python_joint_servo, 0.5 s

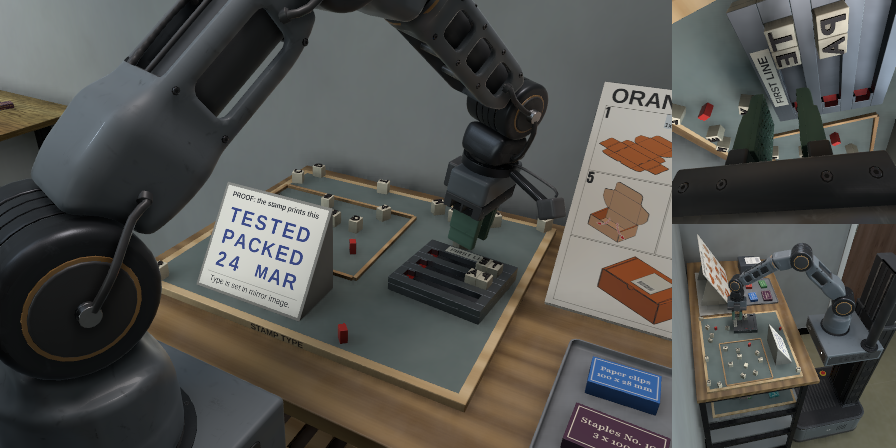R joints 19 42 86 11 53 -106, 558 -144 77, 3 15 -99, -99 16 0, 24. Torso joints 513. Base. Camera -141 -353 469, 75 45 -47, 52 -86 0
arm.servo_j([0.335, 0.738, 1.508, 0.186, 0.927, -1.854])
arm.gripper.move(0.024)
torso.move(0.513)
base.move(0.000, 0.000, 0.000)

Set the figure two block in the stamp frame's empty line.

arm.servo_j([0.252, 0.940, 1.121, 0.254, 0.992, -1.315])
arm.gripper.move(0.029)
